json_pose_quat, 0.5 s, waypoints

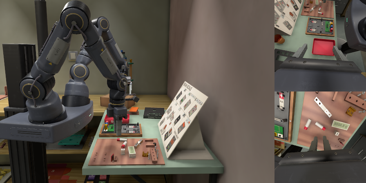R 376 -113 75, -1 0 -100, 59 -81 0, 19. L 296 317 159, 14 -69 -71, -98 -20 0, 90. Base. Camera 616 -1023 443, -16 97 -19, 99 17 1
{"right": {"position": [0.376, -0.113, 0.075], "rotation": [0.001, -0.950, -0.311, 0.002], "gripper": 0.019}, "left": {"position": [0.296, 0.317, 0.159], "rotation": [0.241, 0.715, -0.584, 0.297], "gripper": 0.090}, "base": [0.000, 0.000, 0.000]}

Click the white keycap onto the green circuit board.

{"right": {"position": [0.414, -0.176, 0.046], "rotation": [0.000, -0.993, -0.121, -0.002], "gripper": 0.023}, "left": {"position": [0.296, 0.316, 0.159]}, "base": [-0.001, 0.000, 0.001]}
